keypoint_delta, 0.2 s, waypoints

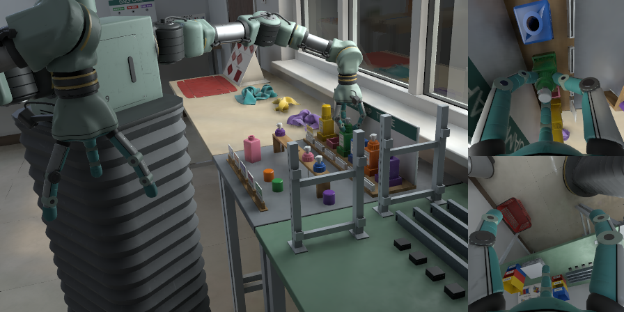R -231 287 631, 0 100 0, 65 0 76, 142, tips 0 -82 147, 71 41 147, -71 41 147. L 335 521 1480, 0 100 0, -83 0 -56, 27, tips 0 20 146, 20 -11 145, -19 -11 145. Base. Camera 620, -3 37 93, 100 9 0

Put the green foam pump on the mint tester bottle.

R500499500500501501500501501 L500501500513500510488500494t500481491i475515486m524513486 B500500500
